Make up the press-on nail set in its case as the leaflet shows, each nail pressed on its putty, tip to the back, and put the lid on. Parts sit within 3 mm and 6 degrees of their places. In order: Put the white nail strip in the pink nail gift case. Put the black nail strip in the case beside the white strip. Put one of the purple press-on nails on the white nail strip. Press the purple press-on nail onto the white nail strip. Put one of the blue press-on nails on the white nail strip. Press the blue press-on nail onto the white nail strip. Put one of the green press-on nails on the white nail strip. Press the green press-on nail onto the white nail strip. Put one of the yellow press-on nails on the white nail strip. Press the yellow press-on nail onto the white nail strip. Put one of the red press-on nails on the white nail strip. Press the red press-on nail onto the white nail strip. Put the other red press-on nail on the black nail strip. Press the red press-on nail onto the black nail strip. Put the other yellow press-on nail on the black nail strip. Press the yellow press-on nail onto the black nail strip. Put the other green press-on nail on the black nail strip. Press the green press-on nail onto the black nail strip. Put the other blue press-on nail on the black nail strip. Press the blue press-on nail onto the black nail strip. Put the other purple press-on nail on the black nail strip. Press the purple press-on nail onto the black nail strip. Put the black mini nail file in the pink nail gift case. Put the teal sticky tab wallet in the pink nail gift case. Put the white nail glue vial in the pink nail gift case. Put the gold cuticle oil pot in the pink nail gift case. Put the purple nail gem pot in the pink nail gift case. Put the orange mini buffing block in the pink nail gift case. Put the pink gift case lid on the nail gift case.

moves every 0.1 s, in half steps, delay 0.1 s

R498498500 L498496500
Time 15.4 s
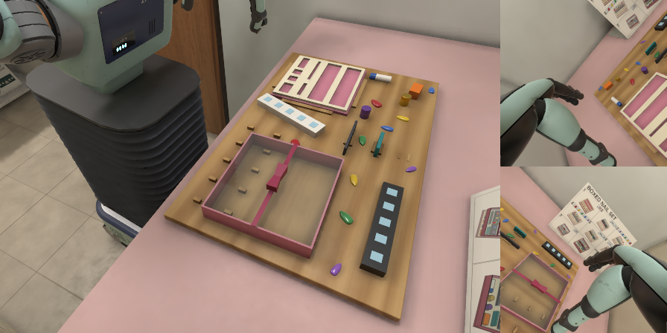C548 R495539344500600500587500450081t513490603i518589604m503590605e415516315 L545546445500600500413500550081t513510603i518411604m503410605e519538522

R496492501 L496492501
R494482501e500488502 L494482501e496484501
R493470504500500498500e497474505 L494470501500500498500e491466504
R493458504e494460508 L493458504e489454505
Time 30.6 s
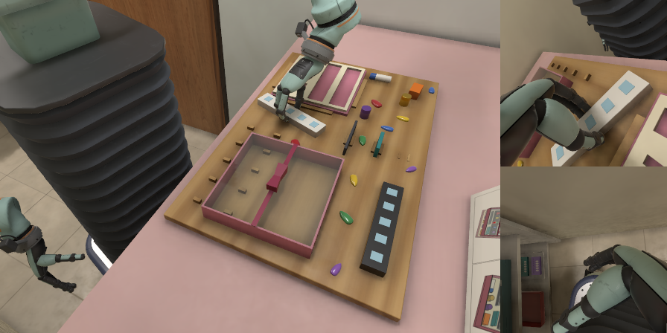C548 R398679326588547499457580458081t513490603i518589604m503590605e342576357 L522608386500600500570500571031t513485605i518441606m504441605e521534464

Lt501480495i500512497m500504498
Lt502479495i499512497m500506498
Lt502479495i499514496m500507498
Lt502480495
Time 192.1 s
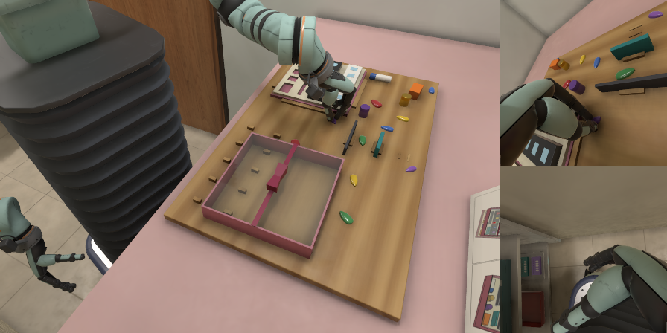C548 R398679326588547499457580458081t513490603i518589604m503590605e342575357 L545610383500600500408500461000t513468604i513453605m505464562e490577440

L489500486500474500500
L489500486500474500500
L491500488500478500500
L494500491502484500500
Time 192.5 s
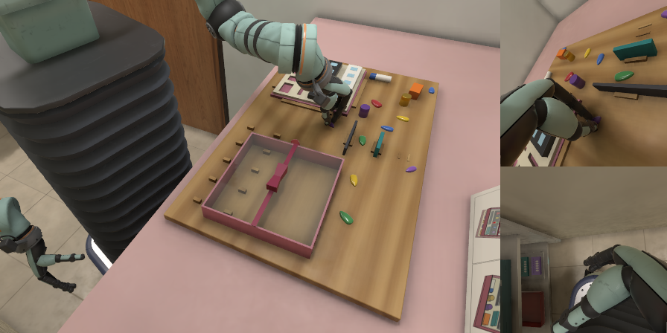C548 R398679326588547499457580458081t513490603i518589604m503590605e342575357 L543610380500600500417500445000t513468604i513453605m505464562e485580430

L497496495500490500500
L500492498i500502500
L500486500
L498480500i500501500e501498494
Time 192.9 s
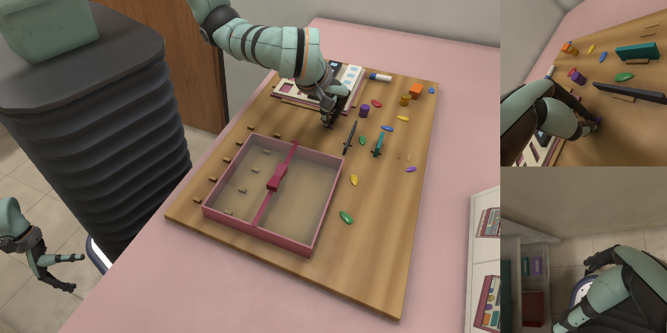C548 R398679326588547499457580458081t513490603i518589604m503590605e342575357 L542608379500600500420500440000t513468604i514454606m505464562e484580427

L498476500i500499500e501498494
L500474502e498500490
L500482502e498500490
L500490500e499500496
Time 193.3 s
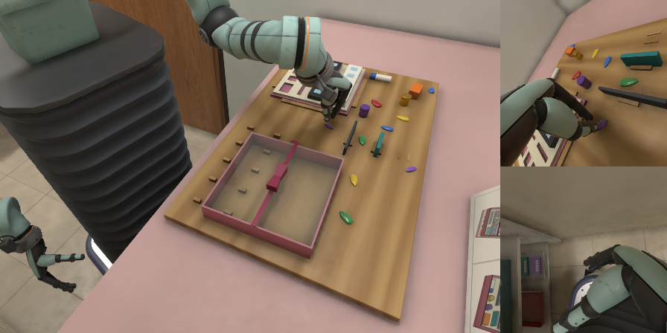C548 R398679326588547499457580458081t513490603i518589604m503590605e342575357 L542604379500600500420500440000t513468604i514454605m505464562e483580425

Le501500498
hold
hold
L498494500
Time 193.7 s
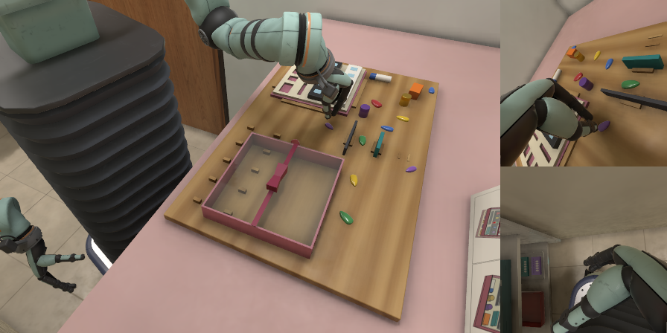C548 R398679326588547499457580458081t513490603i518589604m503590605e342575357 L542604379500600500420500440000t513468604i514453606m505464562e483580425

L498490500
hold
L500494500
hold
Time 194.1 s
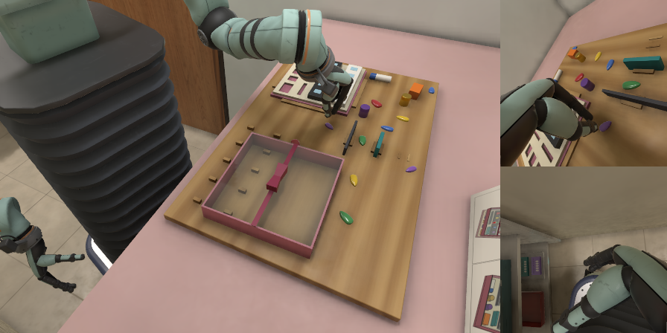C548 R398679326588547499457580458081t513490603i518589604m503590605e342575357 L542603379500600500420500440000t513468604i514453606m505464562e483580424

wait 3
Li500499500
Lt500506502i499491502
Lt499520502i498478502
Lt500530501i499468500
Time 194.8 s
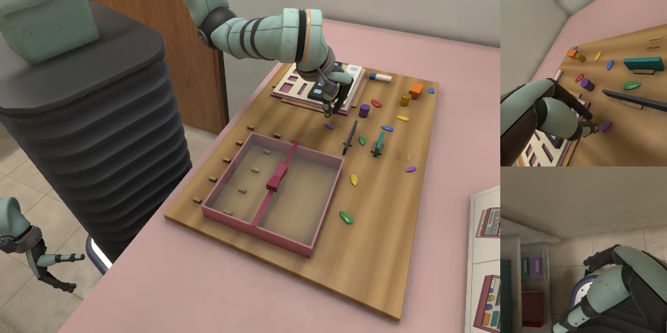C548 R398679326588547499457580458081t513490603i518589604m503590605e342575357 L542603379500600500420500440016t512479607i512439608m505464562e483580424

Lt501531498i500473498
Lt501525497i501483498
Lt500515497i501488497
Lt500508498
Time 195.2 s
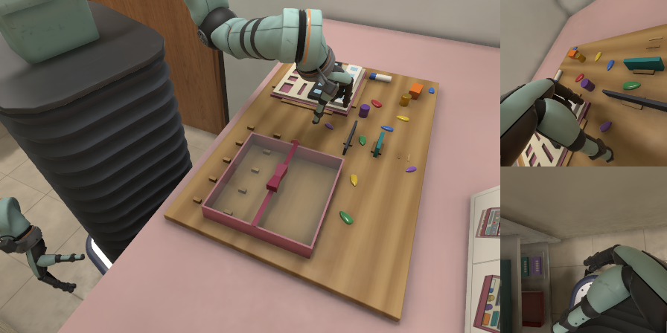C548 R398679326588547499457580458081t513490603i518589604m503590605e342575357 L542603379500600500420500440057t513509604i513414605m505464562e483580424

hold
hold
L500498500500514500500t500496501i500504501
L500498500500528500500t500492500i500509499
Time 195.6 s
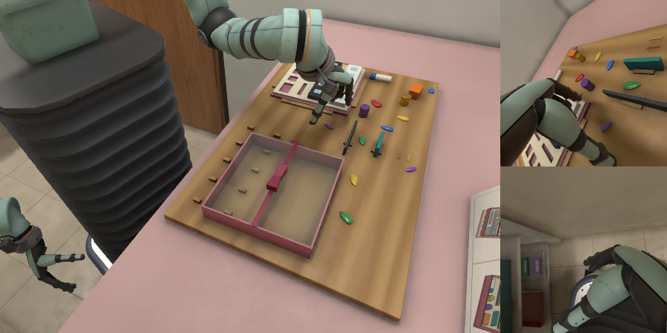C548 R398679326588547499457580458081t513490603i518589604m503590605e342575357 L542603379500600500418500443059t513509604i513412604m505464562e484580426

L500498502498542499500t500489496i500511495e537486570
L500498502496554499500t500488490i500512489
L500498502496562501500t500488487i500511488
L502496500496564501500t500489490i500510492e556450592
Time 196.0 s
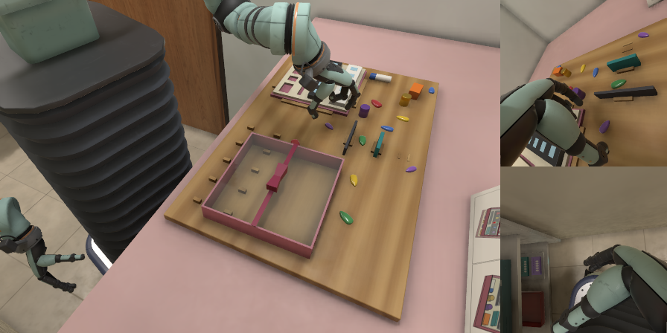C548 R398679326588547499457580458081t513490603i518589604m503590605e342575357 L542603379500600498401500484032t514492594i513431593m505464562e493575443

L502496500494564501500t500489495i500510497
L500496500495566503500t501490498i501510499
L501496498495566503500t501489499i501505499
L501496498494566501500i501505500
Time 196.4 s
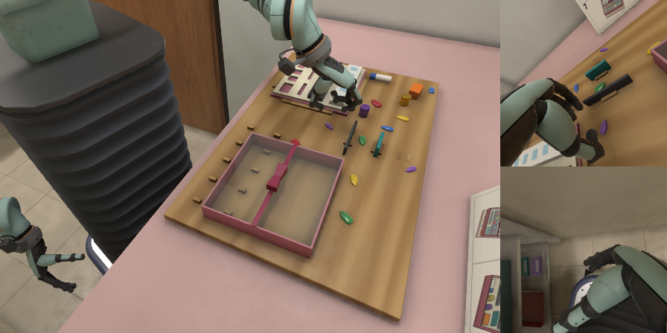C548 R398679326588547499457580458081t513490603i518589604m503590605e342575357 L542603379498600496404499527017t514481591i514441591m505464562e503563459

L502496500495564503500t499501500i500501500
L502496500495562503500i500504499m500500499
L502496500495560503500t500503500i500503500m500500501
L501496498497556505500t501497500m500500501
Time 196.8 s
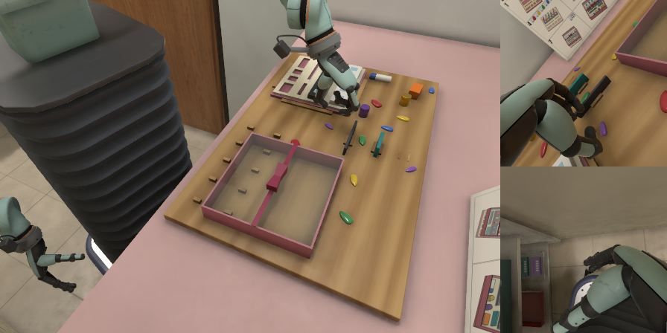C548 R398679326588547499457580458081t513490603i518589604m503590605e342575357 L542603378494600495426499568015t513481591i514444591m505464562e509551468

L503496497497552503500
L501496498497548503500t500499500i500501500m500500499
L501494498497544503500t500498499i501504499m500500498
L501496498497540505500t500500499i500501500m500499500
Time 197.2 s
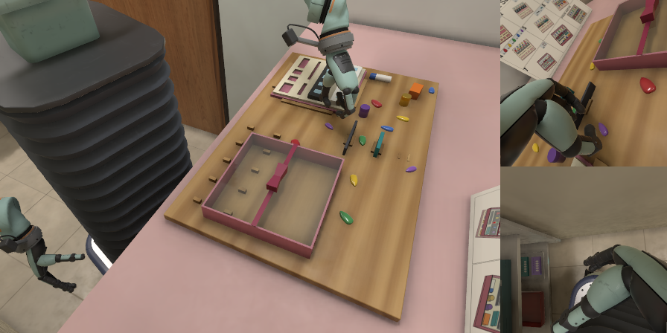C548 R398679326588547499457580458081t513490603i518589604m503590605e342575357 L543603378490599497459499591010t514478590i515447591m505464561e515541468

L501496498499540504500t500498499i500502499m499500500
L501496498499542502500t500499500i499498500m500500501
L501496498500546502500t500499501
L501496498501550504500
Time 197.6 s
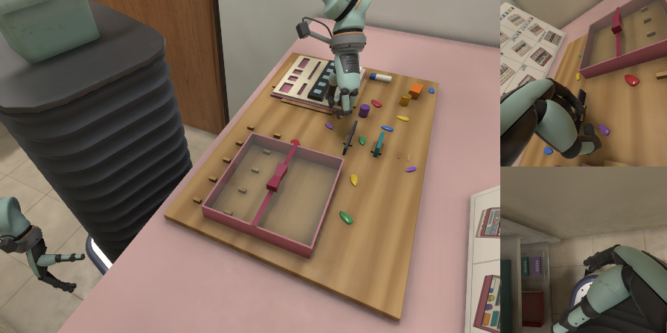C548 R398679326588547499457580458081t513490603i518589604m503590605e342575357 L543603378488599500486499599009t514476590i515446591m505464562e519538465

L501496496499556504500
L499496496499562504500
L499496496501564504500
L499496496503564503500
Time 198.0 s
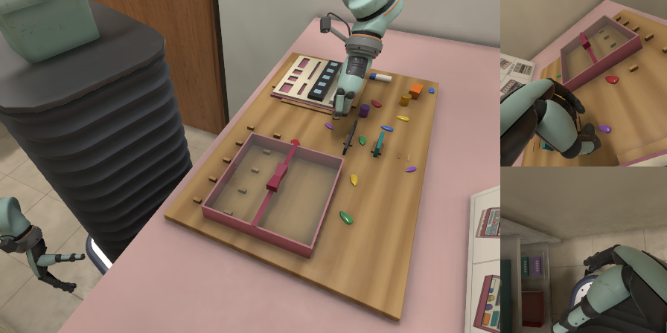C548 R398679326588547499457580458081t513490603i518589604m503590605e342575357 L544603378486599505531500595010t514476591i515445591m505464562e522541455

L499498494503564503500
L499498494503564503500
L499500496505560503500
L500504498504550501500
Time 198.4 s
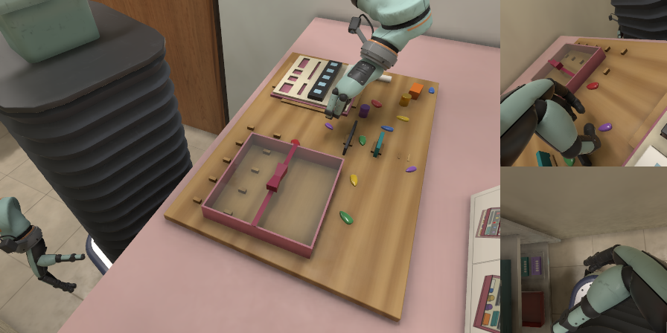C548 R398679326588547499457580458081t513490603i518589604m503590605e342575357 L544603377488598514574500567010t514476591i515445591m505464562e525542441

L498514499504534501500
L498520500504520499500
L498512500502510500500
hold
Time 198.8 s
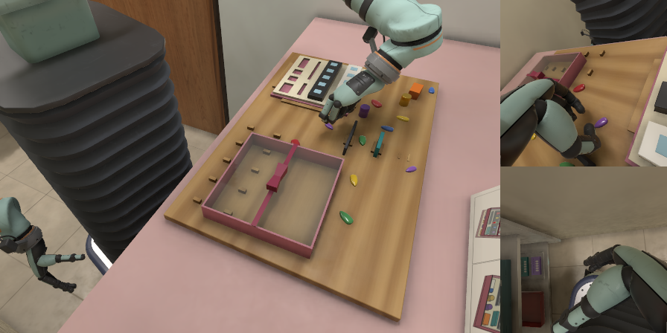C548 R398679326588547499457580458081t513490603i518589604m503590605e342575357 L544607377489598517583500556010t514476591i515445591m505464562e526543433

hold
hold
L493502506500502498500
L490506509500506498500
L490508510500506500500
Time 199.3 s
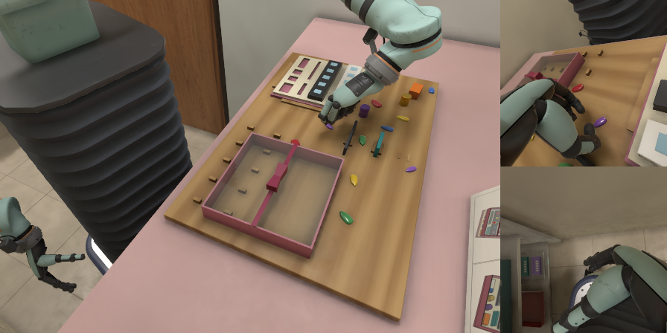C548 R398679326588547499457580458081t513490603i518589604m503590605e342575357 L543608378490598517584499555010t514476591i515445591m505464562e525543434

L490510510500504500500
L492514508500504498500
L493514506498504499500
L495512503
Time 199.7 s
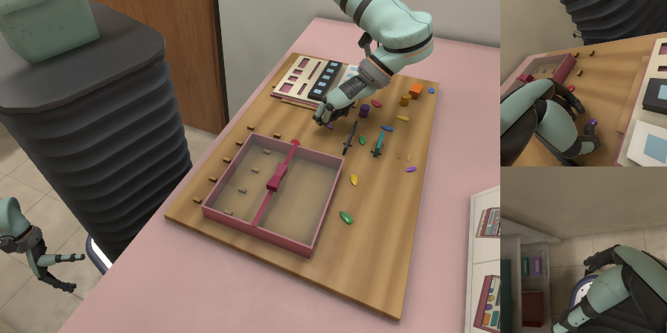C548 R398679326588547499457580458081t513490603i518589604m503590605e342575357 L542611379491598517586499552010t514476591i515445591m505464562e524545435

L497510503500502500500
L499506502
L498502500
L498500500
